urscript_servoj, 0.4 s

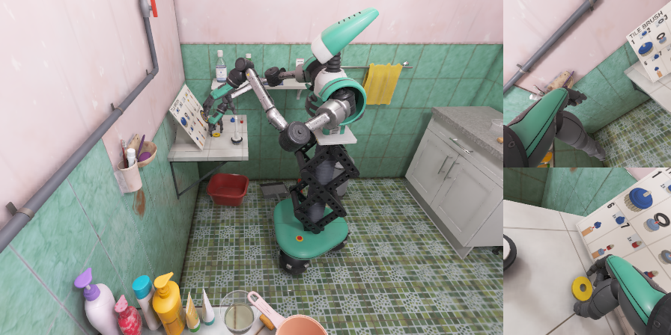R joints 76 41 -99 54 118 -35 -43, 624 -265 838, 0 0 -100, 77 64 0, 40, tips 15 9 124, 15 84 125, 6 44 74, -10 40 66, -22 39 60. L joints 74 41 -39 103 53 -103 38, 538 203 1195, 0 0 -100, -100 0 0, 96, tips 15 12 123, 21 -106 124, 4 -106 125, -13 -107 122, -28 -104 102. Torso joints 316. Base. Camera 435 1240 1660, -2 -81 -59, -100 2 1
servoj([1.3342, 0.7126, -1.7247, 0.9499, 2.0563, -0.6167, -0.7499]) # right
rq_move(149) # right
set_thumb([0.015, 0.009, 0.124]) # right
set_index([0.015, 0.084, 0.125]) # right
set_middle([0.006, 0.044, 0.074]) # right
set_ring([-0.010, 0.040, 0.066]) # right
set_little([-0.022, 0.039, 0.060]) # right
servoj([1.2933, 0.7190, -0.6731, 1.7899, 0.9225, -1.8026, 0.6663]) # left
rq_move(0) # left
set_thumb([0.015, 0.012, 0.123]) # left
set_index([0.021, -0.106, 0.124]) # left
set_middle([0.004, -0.106, 0.125]) # left
set_ring([-0.013, -0.107, 0.122]) # left
set_little([-0.028, -0.104, 0.102]) # left
set_torso([0.316])
set_base([0.000, 0.000, 0.0000])

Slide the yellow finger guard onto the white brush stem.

servoj([1.3205, 0.7033, -1.7158, 0.9323, 2.0596, -0.6143, -0.7647]) # right
rq_move(160) # right
set_thumb([0.015, 0.014, 0.124]) # right
set_index([0.015, 0.079, 0.125]) # right
set_ring([-0.010, 0.040, 0.067]) # right
set_little([-0.021, 0.039, 0.060]) # right
servoj([1.2936, 0.7183, -0.6735, 1.7883, 0.9223, -1.8021, 0.6656]) # left
